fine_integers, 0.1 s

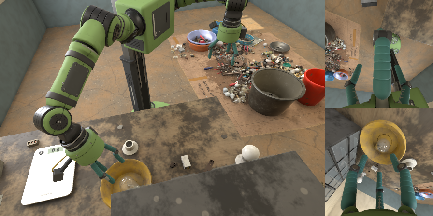R 373 -671 143, 39 11 -92, -88 -25 -40, 61. L 474 -50 209, 0 0 -100, 0 -100 0, 102. Camera 643 -770 669, -39 55 -74, 84 54 -4
37261,-67052,14257,-22239,16859,-3575,6051,47440,-5031,20894,31413,38,1,10200

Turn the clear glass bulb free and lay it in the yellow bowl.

37243,-67011,14452,-22242,16845,-3548,6054,47465,-5053,20886,31412,38,6,10199
